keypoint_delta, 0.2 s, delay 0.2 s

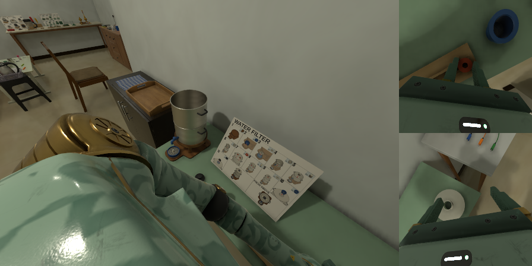R 546 483 -303, 60 80 -8, -12 -1 -99, 110. L 331 701 5, 31 95 1, 3 0 -100, 33. Base. Head 52 44. Camera 731, 0 70 71, 100 0 0

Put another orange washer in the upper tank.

R500500500 L498493502501500510500501490
